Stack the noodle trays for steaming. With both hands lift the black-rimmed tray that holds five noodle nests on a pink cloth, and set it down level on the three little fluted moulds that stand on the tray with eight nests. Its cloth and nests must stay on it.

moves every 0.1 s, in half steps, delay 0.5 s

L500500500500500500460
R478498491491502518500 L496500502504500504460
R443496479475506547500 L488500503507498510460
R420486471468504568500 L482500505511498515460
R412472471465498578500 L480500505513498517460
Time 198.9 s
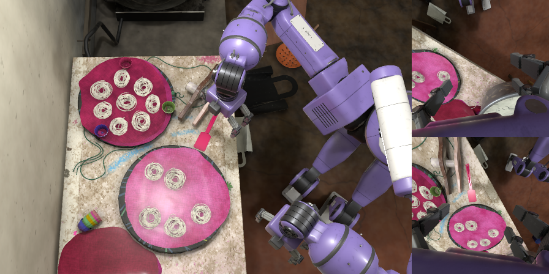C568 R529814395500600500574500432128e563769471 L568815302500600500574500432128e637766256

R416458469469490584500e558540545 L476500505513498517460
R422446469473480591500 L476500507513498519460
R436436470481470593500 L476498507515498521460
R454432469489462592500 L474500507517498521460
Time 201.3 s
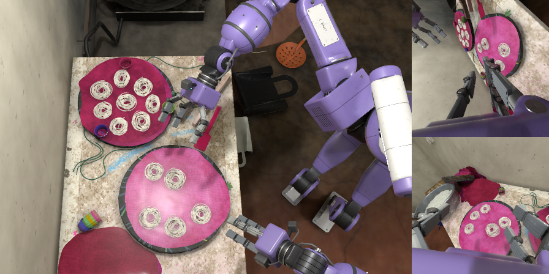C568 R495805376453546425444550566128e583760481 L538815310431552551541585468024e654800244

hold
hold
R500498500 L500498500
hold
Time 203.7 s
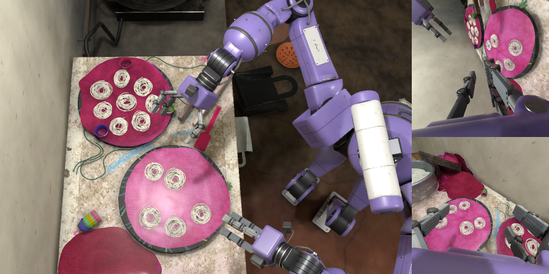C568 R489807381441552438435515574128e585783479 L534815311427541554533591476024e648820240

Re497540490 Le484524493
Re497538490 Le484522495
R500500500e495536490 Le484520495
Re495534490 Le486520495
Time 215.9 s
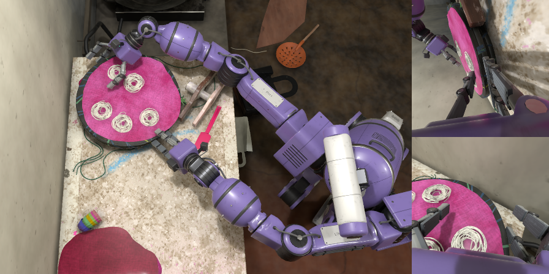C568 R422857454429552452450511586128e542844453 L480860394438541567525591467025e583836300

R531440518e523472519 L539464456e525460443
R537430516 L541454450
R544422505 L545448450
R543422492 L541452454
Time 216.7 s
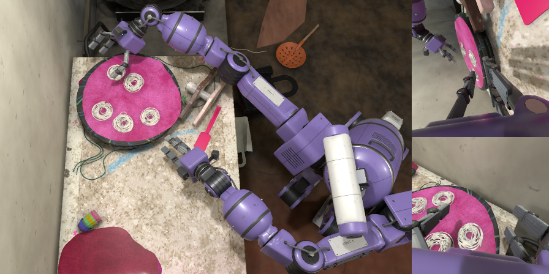C568 R428844459430552451451514586128e543836453 L490852385439539569523592468024e590828285

L500500500
hold
hold
R500500500
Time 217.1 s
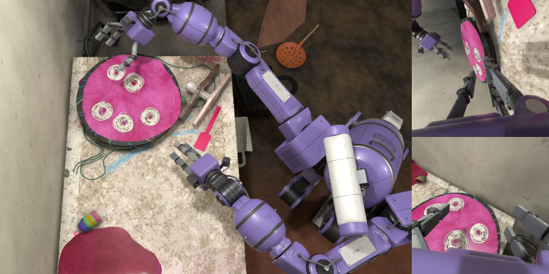C568 R436829457430552452451514586128e551831458 L497843376439539569523592468024e596823276

L500500500500500500540
L500500500500500500540
L500500500500500500540
L500500500500500500540
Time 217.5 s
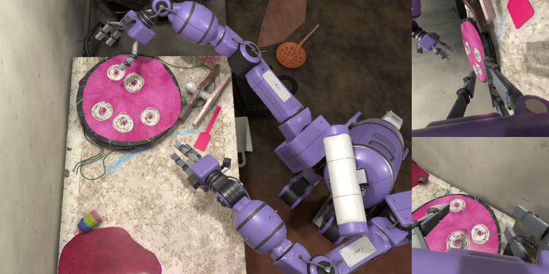C568 R436828456430551451451514586128e551830458 L497843376439540569523592468024e596823276

L500500500500500500540
L500500500500500500540
L500500500500500500540
L500500500500500500540
L500500500500500500540
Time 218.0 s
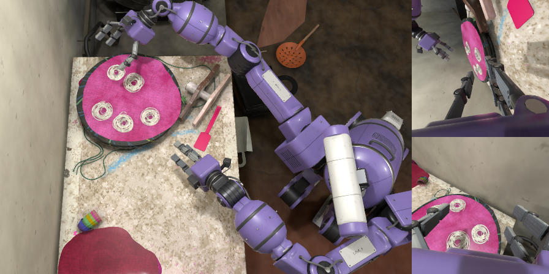C568 R436828456430551451451514586128e551830458 L497843376439540569523592468041e596823276

hold
hold
hold
hold
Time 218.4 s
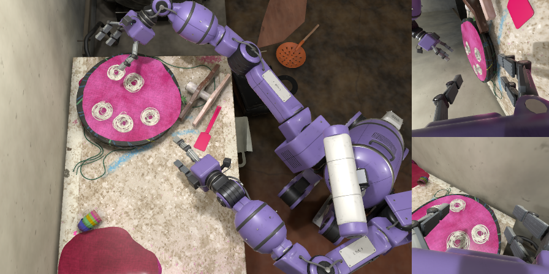C568 R436828456430551451451514586128e551830458 L497843376439540569523592468098e596823276

hold
hold
hold
hold
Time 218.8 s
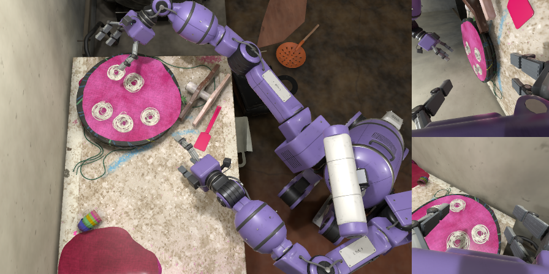C568 R436828456430551451451514586128e551830458 L497843376439540569523592468128e596823276

hold
hold
hold
hold
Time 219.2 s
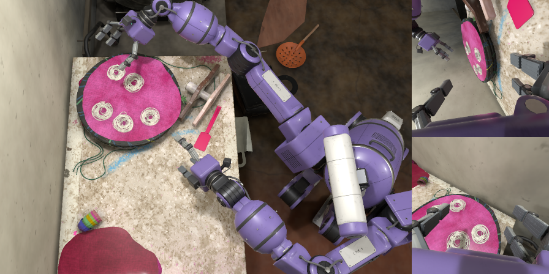C568 R436828456430551451451514586128e551830458 L497843376439540569523592468128e596823276

hold
hold
hold
hold
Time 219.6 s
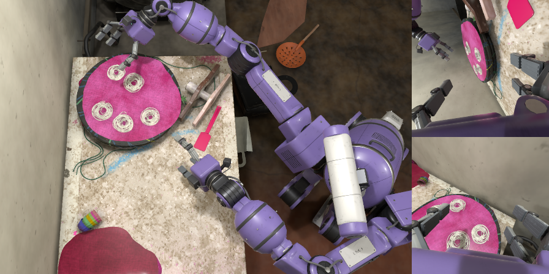C568 R436828456430551451451514586128e551830458 L497843376439540569523592468128e596823276

done
